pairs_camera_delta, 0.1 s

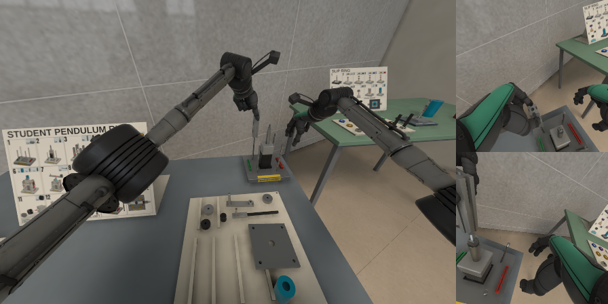R 259 -56 617, -15 81 57, 7 -57 82, 59, tips 15 10 124, 24 84 126, 6 83 125, -10 40 66, -21 39 60. L 105 -139 573, 41 74 54, 7 56 -82, 7, tips 15 -31 124, 16 -60 125, 7 -45 62, -11 -43 56, -22 -42 51. Base. Head 6 21. Camera 1211, -3 -82 -57

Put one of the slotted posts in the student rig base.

R: position x=+0 y=+0 z=-1 grip=-1 thumb thumb_x=+0 thumb_y=+0 thumb_z=+0 index index_x=+0 index_y=+1 index_z=+0 middle middle_x=+0 middle_y=+0 middle_z=+0 ring ring_x=+0 ring_y=+0 ring_z=+0 little little_x=+0 little_y=+0 little_z=+0 | L: position x=+0 y=+4 z=+2 grip=-7 thumb thumb_x=+2 thumb_y=-16 thumb_z=-5 index index_x=+3 index_y=+17 index_z=-7 middle middle_x=+0 middle_y=+0 middle_z=+1 ring ring_x=+0 ring_y=+0 ring_z=+0 little little_x=+0 little_y=+0 little_z=+0 | base forward=+0 left=+0 turn_left=+0.0
